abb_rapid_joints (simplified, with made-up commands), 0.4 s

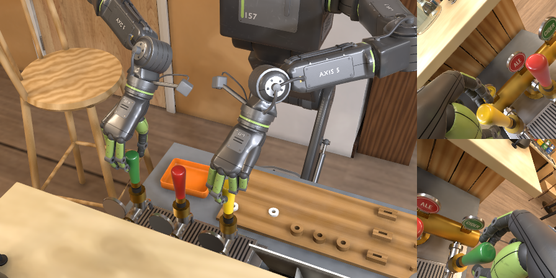R joints 102 23 -104 80 66 -71 77, 627 -110 249, 0 0 -100, 97 -23 0, 34, tips 16 22 124, 23 71 125, 6 71 125, -10 40 65, -22 40 58. L joints 100 30 -101 81 74 -57 45, 626 110 250, 0 0 -100, -97 23 0, 34, tips 14 -23 124, 24 -72 125, 6 -72 125, -10 -41 65, -22 -40 58. Torso joints 424. Base. Camera 1284 384 985, -69 -33 -65, -42 91 -2
T_ROB_R: MoveAbsJ [102.0,23.1,-104.5,79.9,66.3,-70.9,76.9], v10, fine, tool0;
T_ROB_R: g_MoveTo 34.1;
T_ROB_R: Set_thumb [15.5,22.1,123.9];
T_ROB_R: Set_index [23.5,70.8,125.4];
T_ROB_R: Set_middle [6.3,71.4,125.2];
T_ROB_R: Set_ring [-9.7,40.4,65.0];
T_ROB_R: Set_little [-21.8,39.7,58.0];
T_ROB_L: MoveAbsJ [99.9,29.8,-101.2,81.0,74.2,-56.8,45.3], v10, fine, tool0;
T_ROB_L: g_MoveTo 33.7;
T_ROB_L: Set_thumb [14.5,-22.9,123.7];
T_ROB_L: Set_index [23.7,-71.5,125.2];
T_ROB_L: Set_middle [6.0,-71.5,124.9];
T_ROB_L: Set_ring [-9.6,-40.7,64.6];
T_ROB_L: Set_little [-21.8,-39.7,58.2];
Set_torso [424.0];
Set_base [0.0,0.0,0.0];

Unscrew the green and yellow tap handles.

T_ROB_R: MoveAbsJ [100.3,9.9,-104.3,64.0,68.5,-92.5,104.5], v200, fine, tool0;
T_ROB_R: g_MoveTo 33.8;
T_ROB_R: Set_thumb [15.9,22.6,123.9];
T_ROB_R: Set_index [23.4,70.4,125.4];
T_ROB_R: Set_middle [6.4,71.6,125.2];
T_ROB_R: Set_ring [-9.7,40.5,65.5];
T_ROB_R: Set_little [-20.8,39.8,58.9];
T_ROB_L: MoveAbsJ [92.2,30.2,-89.2,67.3,100.8,-56.7,-15.8], v150, fine, tool0;
T_ROB_L: g_MoveTo 33.4;
T_ROB_L: Set_thumb [14.6,-22.6,123.7];
T_ROB_L: Set_index [23.7,-71.3,125.2];
T_ROB_L: Set_middle [6.0,-70.7,124.8];
T_ROB_L: Set_ring [-9.6,-39.7,65.9];
T_ROB_L: Set_little [-20.8,-39.7,59.1];
Set_torso [424.9];
Set_base [0.0,0.1,0.0];
